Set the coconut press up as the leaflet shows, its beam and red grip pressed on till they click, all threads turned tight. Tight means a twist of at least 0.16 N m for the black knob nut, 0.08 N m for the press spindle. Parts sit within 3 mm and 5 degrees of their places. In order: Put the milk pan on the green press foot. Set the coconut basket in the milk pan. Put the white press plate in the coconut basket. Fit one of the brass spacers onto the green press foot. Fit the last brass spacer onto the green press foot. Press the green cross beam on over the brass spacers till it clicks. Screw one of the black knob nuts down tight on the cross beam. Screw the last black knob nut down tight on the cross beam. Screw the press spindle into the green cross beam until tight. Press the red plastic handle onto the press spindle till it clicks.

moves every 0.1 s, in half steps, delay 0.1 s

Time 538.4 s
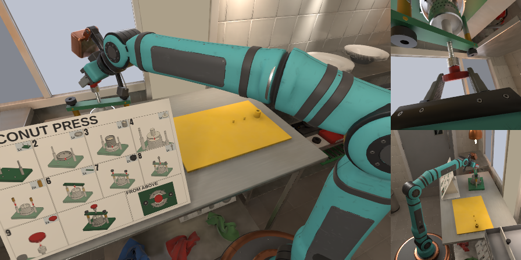C540 R418576402428557540452500412054

R491536505
R491532505
R495524503
R498512501
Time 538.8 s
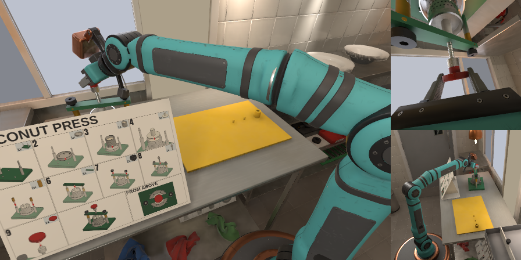C540 R418577402427555540452500412054

R502502499
R504494498498500496500
R505492497
hold
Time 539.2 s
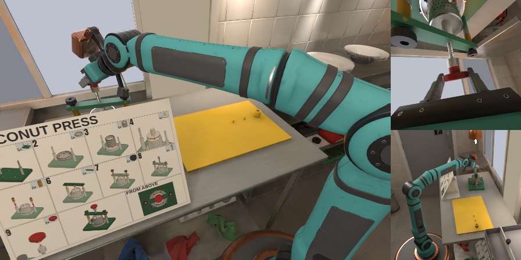C540 R418577402428557540452500412054

hold
R505494497
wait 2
R504496498500500500500
R504494498500500500516
hold
R509488495
R523476488
R542460477
R565440465499500498500
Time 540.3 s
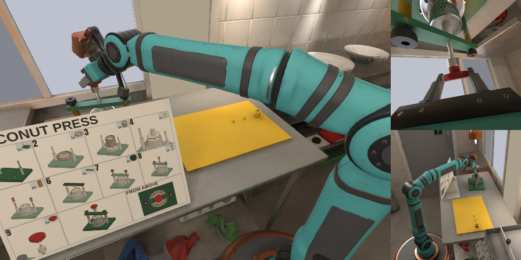C540 R419575401428557540452500412067

R568438463496502493540
R563434465490504482500
R557432466487506477500
R550436470487506477500
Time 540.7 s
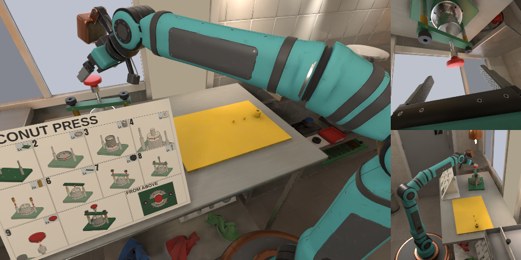C540 R431564394432562539451500413110

R541444474490504483500
R529456483
R521468488
R512482493
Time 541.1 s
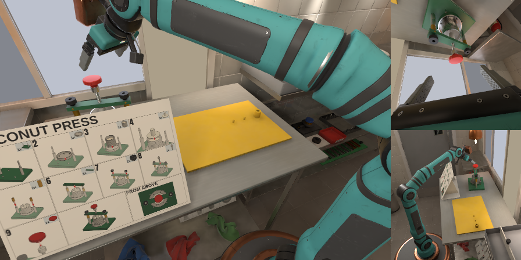C540 R438555390439571536449500414110

hold
hold
hold
hold
